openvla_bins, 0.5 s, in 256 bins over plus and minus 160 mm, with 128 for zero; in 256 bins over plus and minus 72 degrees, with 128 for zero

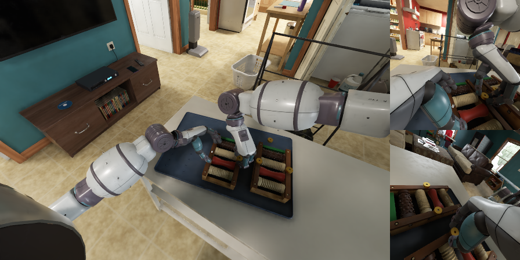R 189 115 711, 0 61 79, 30 76 -58, 18, tips 21 38 153, 34 77 155, 9 77 155. L 75 85 735, 63 66 41, -42 74 -53, 84, tips 22 -6 153, 34 -110 155, 9 -110 154. Camera 1472, 0 -65 -76

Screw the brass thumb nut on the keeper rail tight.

128 127 130 129 160 168 0 129 142 123 127 122 125 128 123 125 128 128 128 128 128 128 181 128 128 128 128 128 128 128 128 128
